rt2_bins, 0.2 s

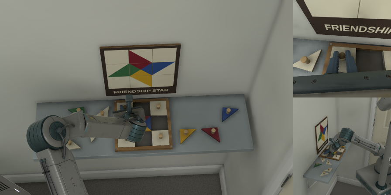R 572 320 35, 48 60 -64, 78 -63 0, 14. Camera -99 -293 1641, 41 31 -86, 61 -79 0

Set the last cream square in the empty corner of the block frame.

0 128 128 128 128 128 128 187
